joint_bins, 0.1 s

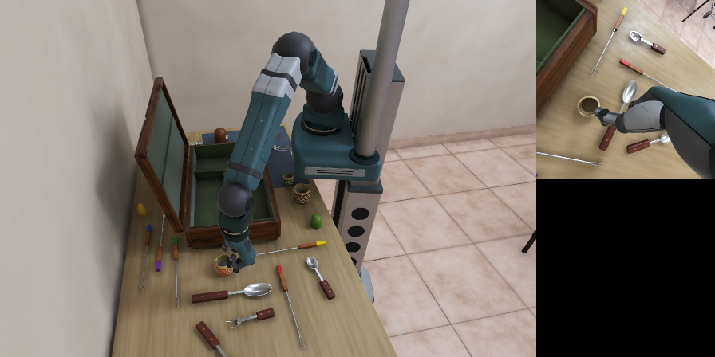R joints -67 44 90 41 -111, 314 503 106, 63 4 -78, -78 7 -62, 0, tips 65 36 114, 20 43 118, 5 40 64. Torso joints 699. Base. Camera 163 1047 842, 6 -78 -63, -100 -7 0

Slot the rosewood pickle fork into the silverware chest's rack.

122 139 112 133 128 0 128 128 128 128 128 128 128 128 128 128 128 128 128
